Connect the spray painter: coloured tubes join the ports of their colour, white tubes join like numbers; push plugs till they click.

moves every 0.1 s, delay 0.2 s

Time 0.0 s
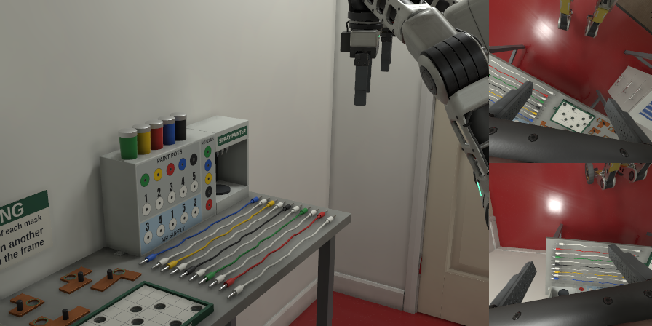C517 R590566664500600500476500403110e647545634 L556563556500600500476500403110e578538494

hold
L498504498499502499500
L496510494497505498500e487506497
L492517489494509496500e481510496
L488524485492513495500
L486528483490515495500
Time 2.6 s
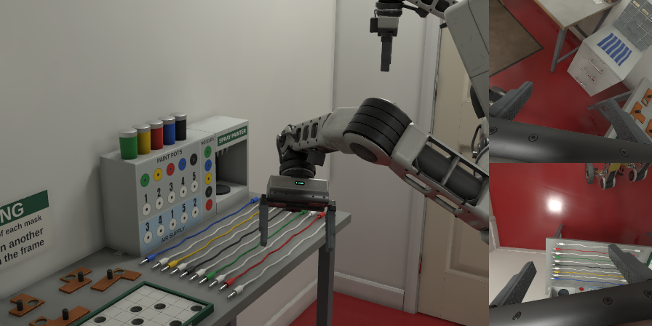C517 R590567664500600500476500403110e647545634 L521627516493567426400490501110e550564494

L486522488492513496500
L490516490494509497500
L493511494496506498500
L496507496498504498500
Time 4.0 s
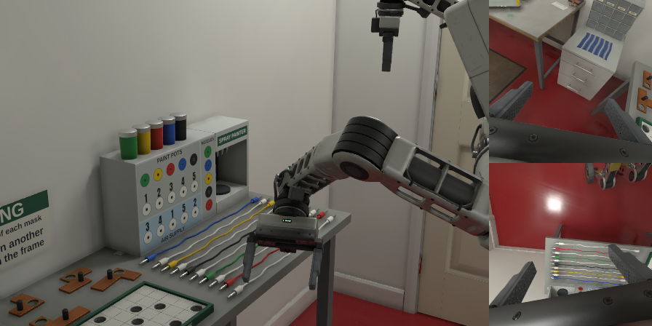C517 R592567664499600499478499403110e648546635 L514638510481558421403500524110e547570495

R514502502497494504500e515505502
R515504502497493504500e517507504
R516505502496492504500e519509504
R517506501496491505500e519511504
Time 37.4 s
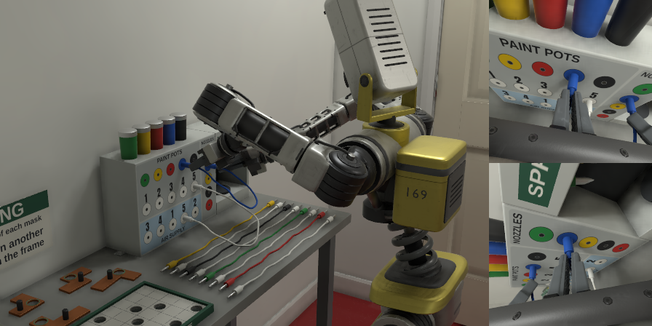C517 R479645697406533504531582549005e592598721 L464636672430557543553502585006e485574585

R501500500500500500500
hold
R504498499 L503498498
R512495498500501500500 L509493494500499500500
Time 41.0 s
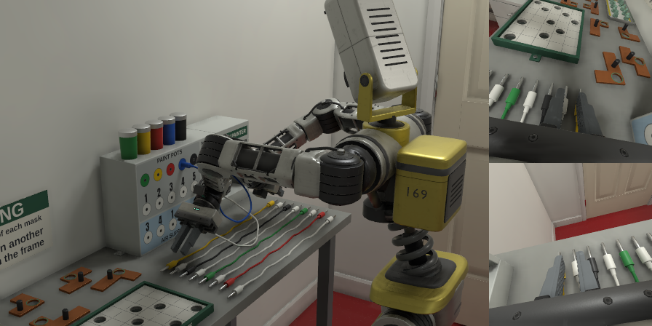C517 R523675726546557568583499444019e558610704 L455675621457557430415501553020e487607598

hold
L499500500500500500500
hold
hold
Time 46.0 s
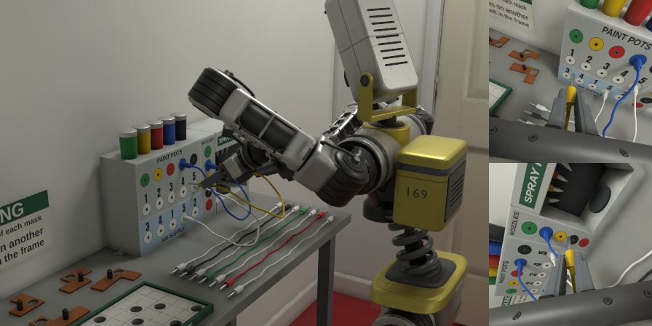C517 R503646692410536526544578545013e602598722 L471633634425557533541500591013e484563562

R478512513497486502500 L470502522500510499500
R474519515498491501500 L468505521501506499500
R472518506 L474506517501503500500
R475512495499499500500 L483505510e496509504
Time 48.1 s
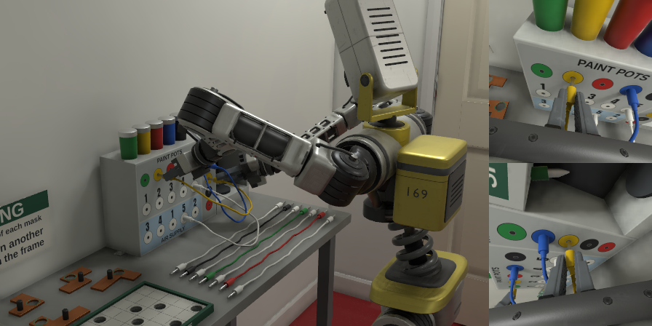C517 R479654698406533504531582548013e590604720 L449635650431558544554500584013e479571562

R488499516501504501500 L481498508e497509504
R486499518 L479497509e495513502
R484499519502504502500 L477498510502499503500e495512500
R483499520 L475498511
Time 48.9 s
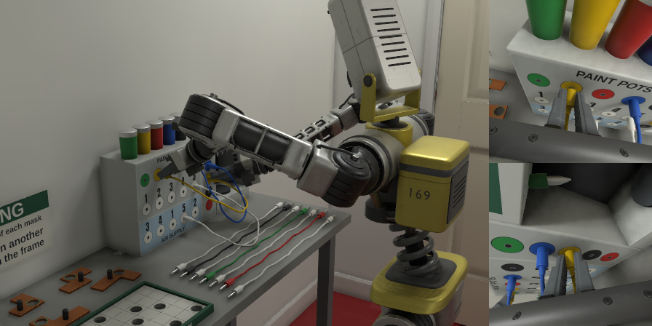C517 R475654701406533504531582548013e587605720 L445635653431558543553501585013e478575564

hold
R488499517 L482498507
R494499509501503501500 L491499503501499502500
R500500501500500500500 L500500500500500500500
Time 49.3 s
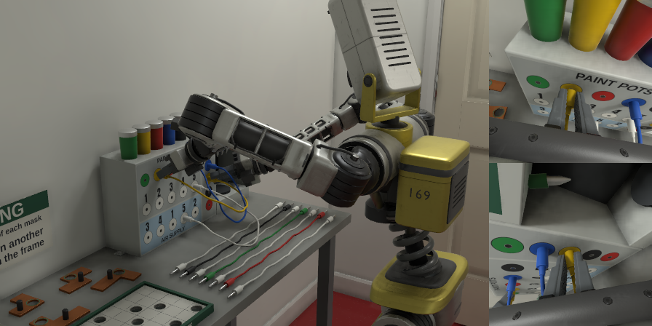C517 R475654701406533504531582548012e587605720 L445635653431558543553501585013e478575564

R501500499 L502500499
R501500499500500500512 L502500499500500500510
L501500499500500500506
hold
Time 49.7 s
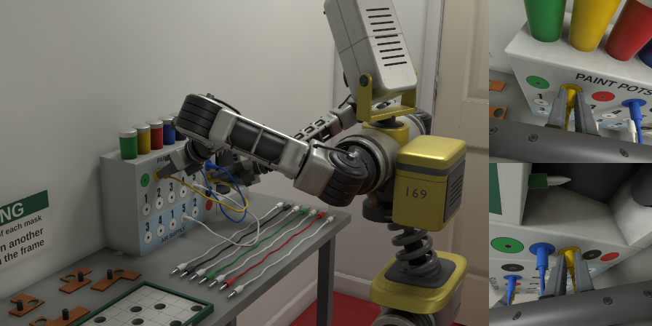C517 R475654701406533504531582548013e588604720 L445635653431558543553501585013e478575563

hold
L502500499
L511503494501501500500
L518506489
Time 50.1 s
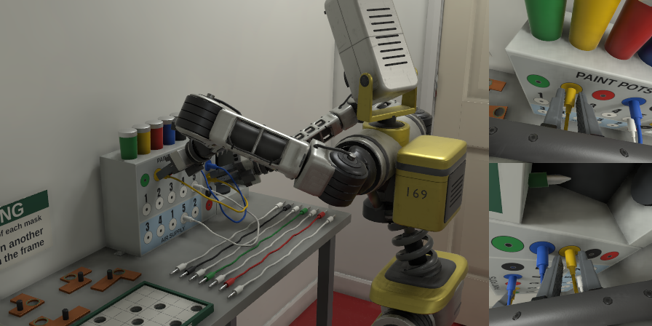C517 R475654700406533504531582548024e588604720 L445635653431558543553501585019e478575563

L514505491
L505501497501500500500
L500500500
L500500500500500500500
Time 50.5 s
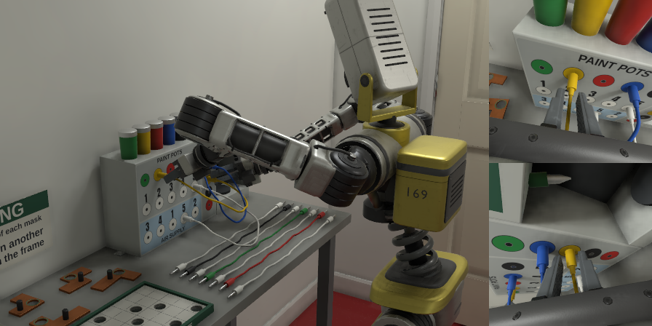C517 R475654700406533504531582548024e588604720 L451636649431558544554500584019e477575560

L500500500
L500500500500500500481
hold
hold
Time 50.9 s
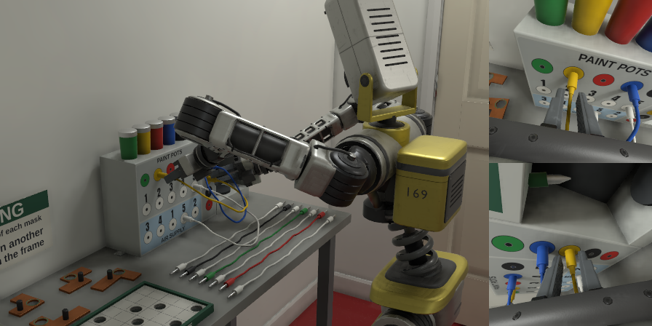C517 R475654700406533504531582548024e588604720 L450636649431557544554500584006e477575560

hold
L498500501500500501500
L494499503
L489498504500499502500
L484497506
L481497508501498503500
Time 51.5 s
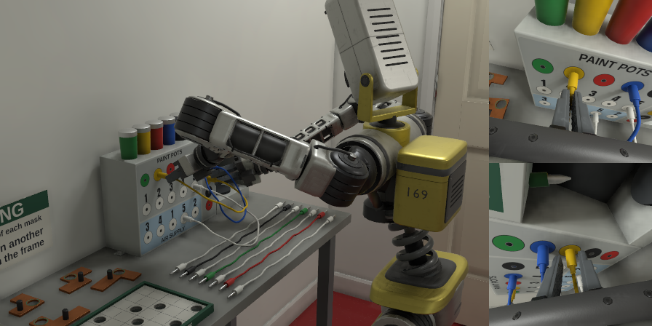C517 R476654700406533504531582548024e588604720 L450636649431558544554500584006e478575561

L479496508
L478496508
R498502502
hold
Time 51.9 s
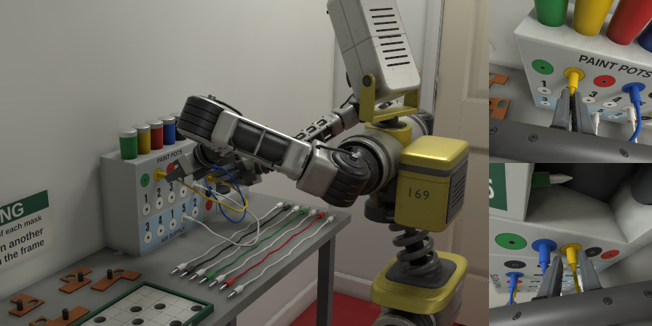C517 R476654700406533504530582548024e588604720 L450636650431558543553501585006e478575561

L480496508
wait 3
R496504502
R495506503
hold
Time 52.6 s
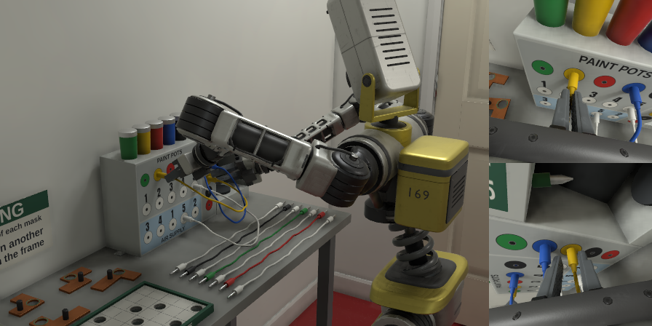C517 R476654700406533504530582549024e588604720 L450636650431558543553501585006e478575561

hold
hold
R498503501 L490498504501499502500
R499503501500500500500 L499500500500500500500
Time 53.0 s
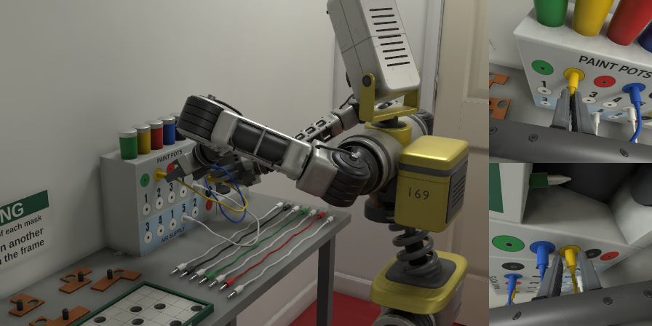C517 R475654700406533504530582549024e588605720 L450636650431558543553501585006e478575561

L501500499
L501500500500500500518
R500499499
hold
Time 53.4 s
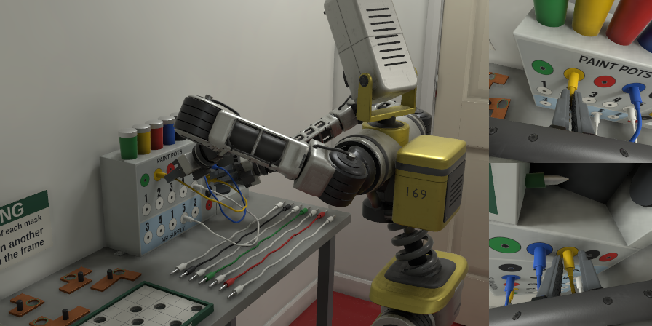C517 R475655701406533504530582549024e588605720 L450636650431559543553501585023e477575561

hold
R501500500 L501499499
R508498500 L506496496e503493498
R517495500 L512492492500499500500
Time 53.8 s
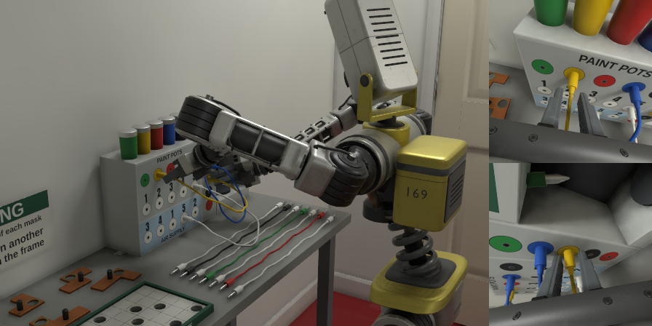C517 R476655700406533504530582549024e588605720 L450636649431559543553501585024e478575561

R528492502501502500500e523490505 L519488488500497501500
R534492504501504499500 L522485486500495501500
R537492505502505498500 L522487484500493500500
R539494505503507498500 L522491483500491500500
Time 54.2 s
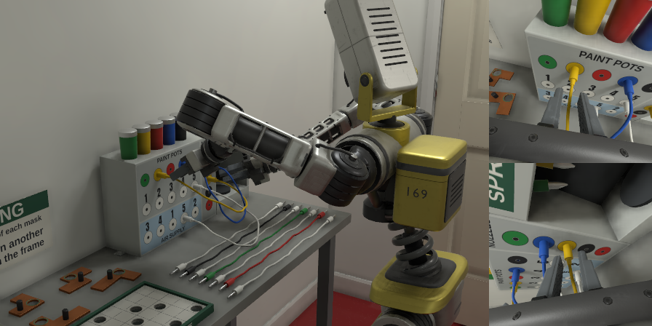C517 R486652701406533507532581548024e598602722 L457631645429558540550501587024e479570559

R540497504505511496500e529498500 L521497482500488500500
R540500502506514494500e521500499 L519504481500486500500
R535503500507515493500e509503499 L515510481500485501500
R529504499508516492500e498505501 L512513483500484501500
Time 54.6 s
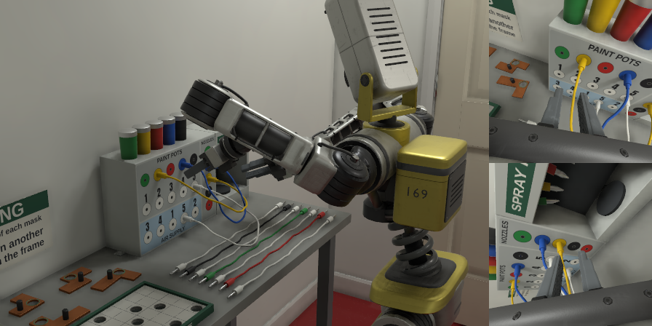C517 R503651703410537523544576548024e610600722 L466630637423558528535501594024e482567562

R525505499507516492500e487506500 L509516485500484500500
R522504499506516492500 L508517486500485500500
R520503500506516491500 L507518485500485500500
R519503501506516490500 L506517486500485500500
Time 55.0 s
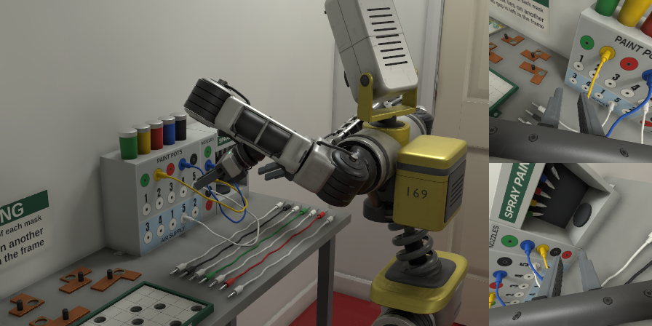C517 R514652702423543546562565543024e606602722 L471636630419557510513501599024e482569571

R518503502505516490500 L505518486500485500500
R517503503504516490495 L505518487500485499496
R516503504504516490500 L504518487500485499500
R515504505503516490500 L504517487500485500500e504507516
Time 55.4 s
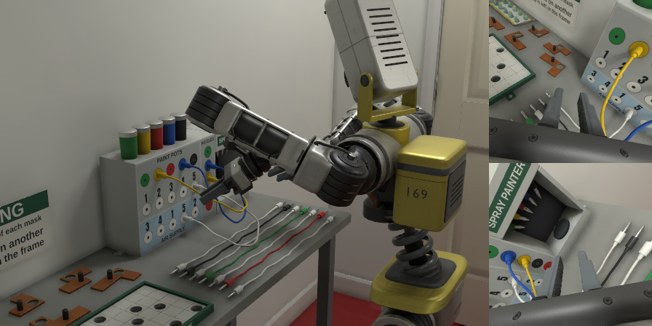C517 R523654703446550568582550529019e595602721 L473645624419558490488500599020e482575578

R515506506502516489500 L504518487500485500500e507502517
R515507507502516489500 L504517488500485500500e505506515
R515508507502515489500 L502518488500485500500
R514511506501515489500e481500495 L501518488500485500500
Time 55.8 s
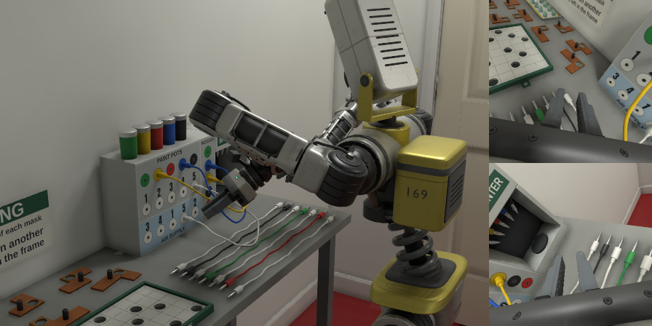C517 R530656706471554579593536510019e585603719 L475652618423557472466500594020e483578585

R513512507500515489500e481492493 L501518489500484500500
R512513509500516490500e480489492 L500518490500484500500
R511515510499516490500e481488492 L499518490500485500500
R510516510498516490500e483490492 L498518491500485500500
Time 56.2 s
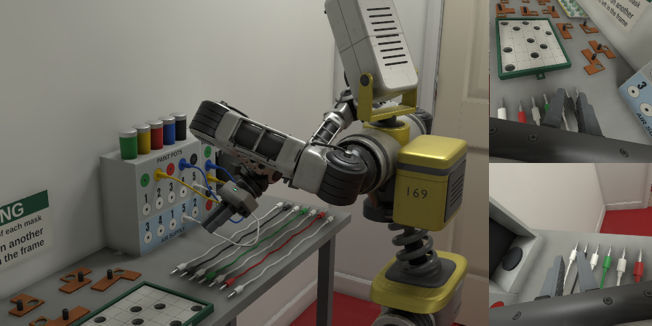C517 R535662709498556583597521488019e577601716 L475660614431557455445500584020e482585588

R507516510497516490500e484493492 L495518494500485500500
R503517512497516491500 L492519496500484500500
R496517514497517492500 L487519501500483500500
R489520516497517494500 L482520505500484500500
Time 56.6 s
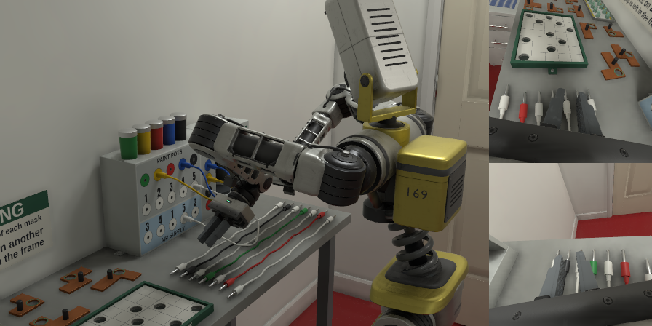C517 R538668714522557579594508468019e570599713 L473667611442557442429500571020e482593590

R480518518498514496500 L476518511500486500500
R476514519499511498500 L474514516501490500500
R478508515499506499500 L477509515501494500500
R484505511 L484505511
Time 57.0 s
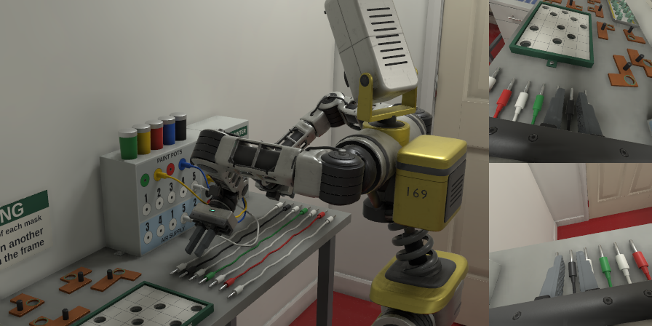C517 R530675721543557570585500448019e563606708 L464674615456557431416501554020e483603594

R492502505500500501500 L492502505
R497500502 L497500502
hold
hold
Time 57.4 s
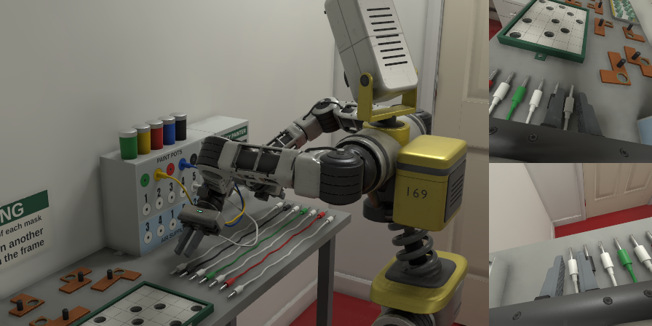C517 R526676723544558569584500446019e560608706 L459676618457557430415500553020e485605596

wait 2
R501500499
R502498499
R502498499
R501498499
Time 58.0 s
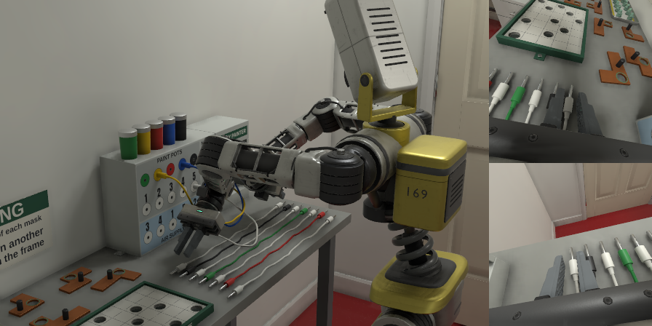C517 R526676723544558569584500446019e561607707 L459676618457557431415500553020e485605596

hold
hold
hold
R499508501500499499500 L499508501
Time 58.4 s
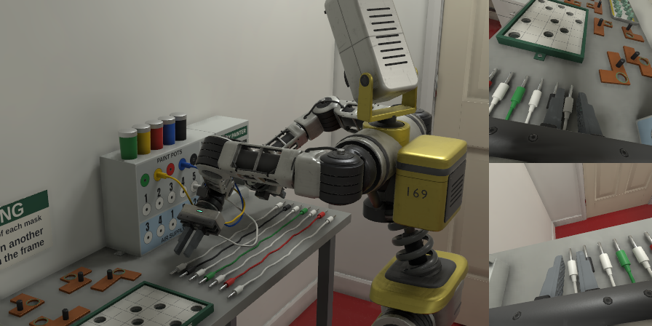C517 R527675723544558569584500446019e561607707 L459675618457557431415500553020e485605596

R497516502 L497516502500501500500
R497520501500499500500 L498520501
R499518500 L499518500
R501513500 L500513500
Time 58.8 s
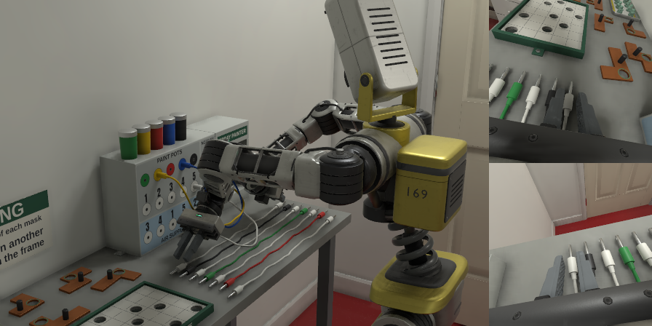C517 R526681724543557569585500447019e559611705 L459681619456557431416500554020e486609597

R500508500 L500507500
hold
L500501500
R500500500500500500481 L500500500500500500480
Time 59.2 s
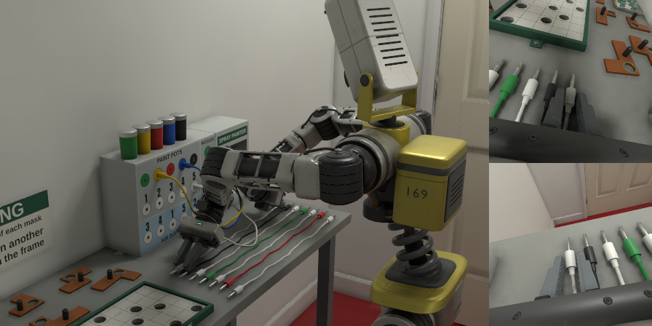C517 R526685724543557570585500447019e559613705 L459684619456557431416500554020e486612597

hold
L500500500
hold
hold
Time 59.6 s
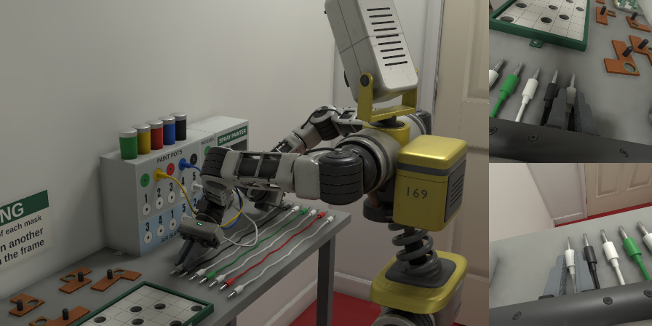C517 R526685724543557570585500447013e559613705 L459685619456557431416500554013e486612597

hold
R503488498500499500500e502488504 L504488498500501500500e497488498
R508476494500497500500 L509476495500502500500e493475494
R519468486500495500500 L520468488500506500500
R530469479500492500500 L531469482499509500500
R535472474500487500500e523477515 L537472480500513500500e494483491
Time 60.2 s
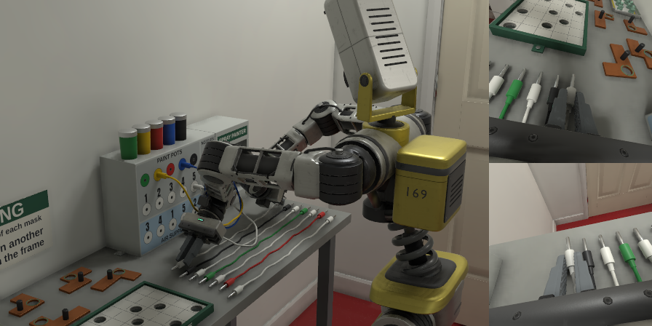C517 R528678722541558571587500450012e563606708 L461678617454558432417500556013e484603594

R534476472501484500500e516472508 L539476481500516500500e497471490
R528479473501483500500e510475504 L534479485500519499500e504466498
R520481476500482500500e507481502 L527482489499519500500e508468503
R509483478500481501500e501483498 L520484495499519500500e507477502
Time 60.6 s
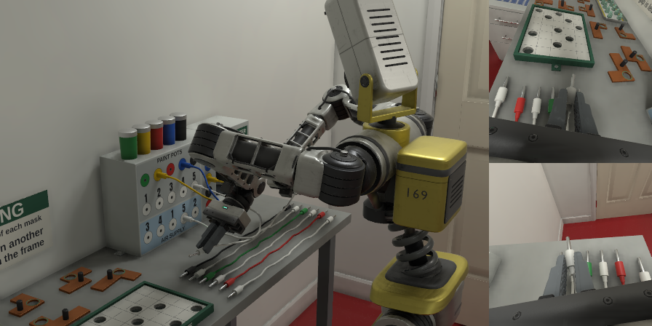C517 R543665709522557579596501472013e570595712 L478666609438558446434499575012e482590590

R500483478500481501500e493477492 L514484499500519500500e505481499
R492482476500481501500e489477488 L507484502500519499500e504481496
R486481476500481501500e488479487 L502484504500519500500
R478480475500481501500e486474483 L497483507500519500500
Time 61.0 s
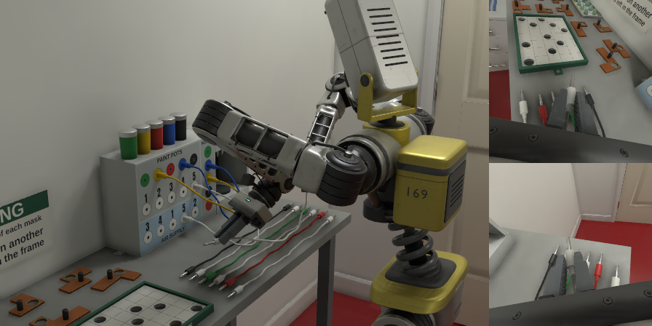C517 R545659701501557582600503496013e569587710 L484660607427557463455500589013e485581589

R472480474500481501500e485472479 L494483510500519500500
R467480472500481501500e488476482 L490483511500519500500
R463480472499480501500e492481484 L488484513500520500500
R459482472499480502500 L486486515500520500500e494488473
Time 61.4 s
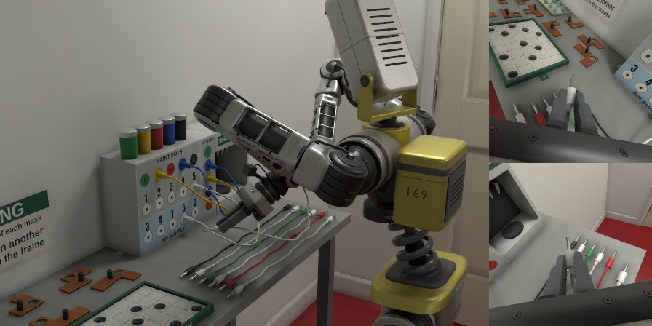C517 R535651690478557579597504524013e563576702 L483652611420557485482500598013e485572583

R457484471499481502500 L485487517500520500500e494492472
R454486471499481501500 L483490519500519500500
R452488473499480501500 L482492521500519500500
R450491476499480501500e495503497 L481494522500520500500e491503468
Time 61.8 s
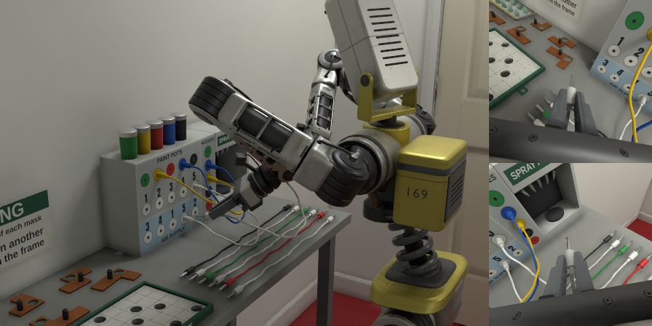C517 R518643677455557569586506551013e559571696 L477647617419558509511500599013e483567572

R449494480499480501500 L479497524500520500500e485516463
R447500491499481501500 L473502525501519500500e484526464
R448504503499482501500 L469508526501517500500e484531467
R453508516499486501500 L469519524500513500500e484541478
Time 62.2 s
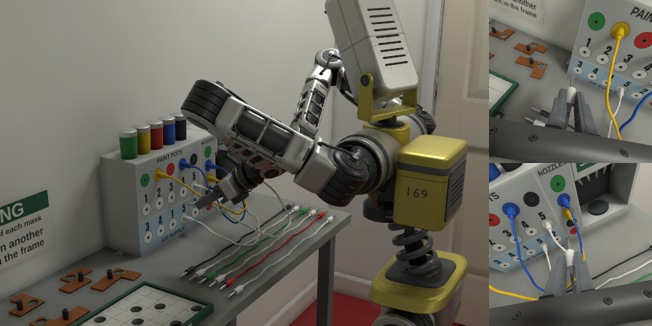C517 R493640668436558550566508575013e558572695 L466645629426558534542500591013e478572558

R460511524500491501500 L471531520500508500500e487543493
R470515522 L478539515500504500500e490540502
R479517515500499500500 L487542511e493540508
R486521505 L495542510e496537514
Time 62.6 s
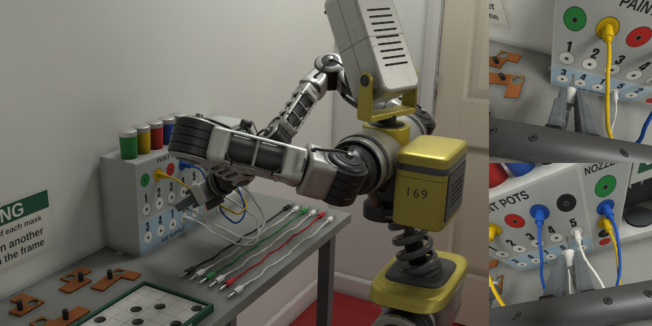C517 R476644675428557540554508584013e558577699 L454656637431558544554500584013e473589553

R490523498 L499539512e498530517
R490520490 L502529516e500520521
R488515484 L503520518
R490510484 L502511515
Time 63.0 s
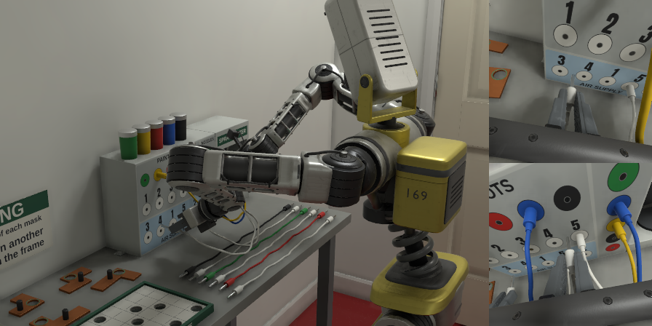C517 R471652675428557540554508584012e553583696 L453671641431558544554500584013e472602560

R493504488 L500505511
R497500494
L500500502
hold
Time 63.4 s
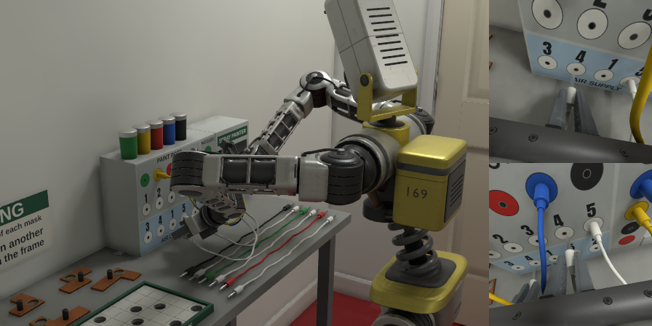C517 R467655669428557540554508584012e549586692 L453675647431558544554500584012e473604566

hold
R498500501 L498500501
R496500503 L495500503
R494500504 L493500504
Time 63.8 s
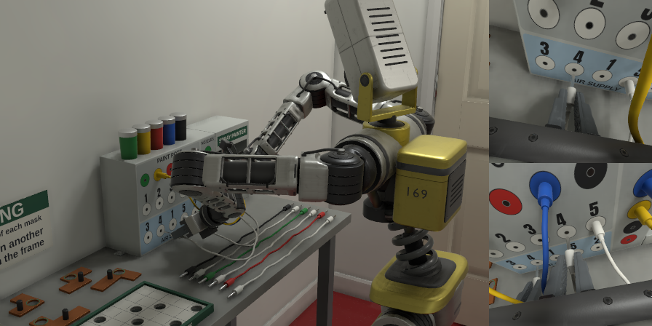C517 R467655670428557540554508584012e549586692 L453675648431558544554500584012e473604566

R492500505 L492500505
R490500506 L491500506
R488500508 L489499507
R488499510501501501500 L487499507500500501500
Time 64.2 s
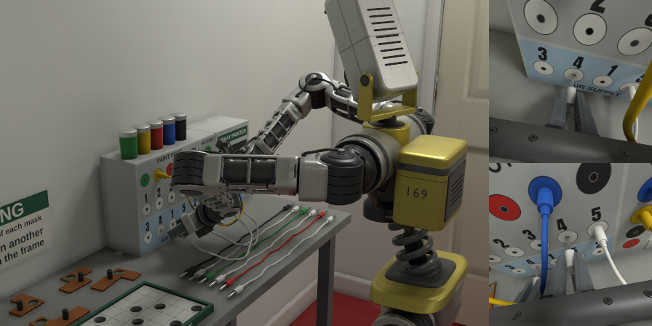C517 R463655672429557540554508584012e548587692 L449675650431558544554500584013e473604567

R487498512 L484498507501499503500
R484497515503502502500 L481497509
R485497516503502502500 L481496508501498504500
R483496517503502503500 L478496509
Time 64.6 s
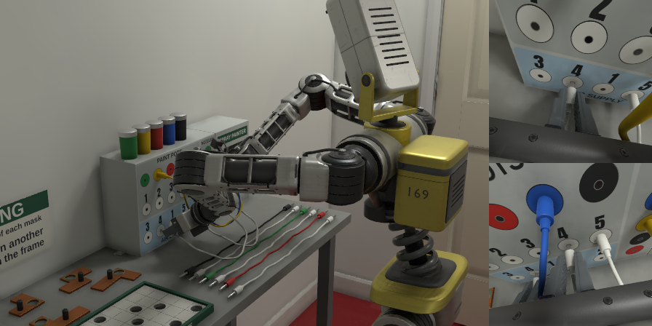C517 R461655673429558541554507584012e547588691 L447675651431558543554501584013e473605568

R481497519 L476496510
R479497520503502504500 L474496511
R479497521 L474497511
L477497509502498504500
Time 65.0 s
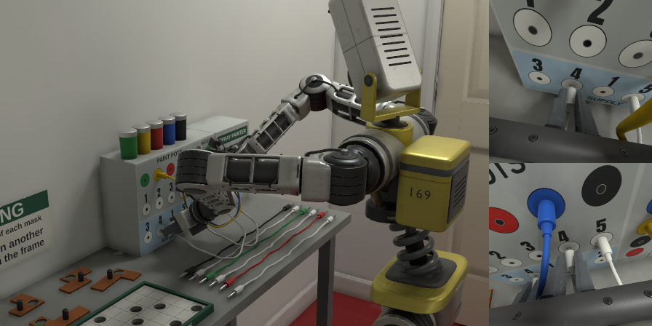C517 R459655674429557541554507584013e547588691 L445675653431558543554501584013e474605569

R485497517
hold
hold
R493499508501501502500 L490498503501499502500
R500500501500500500500 L499500500500500501500
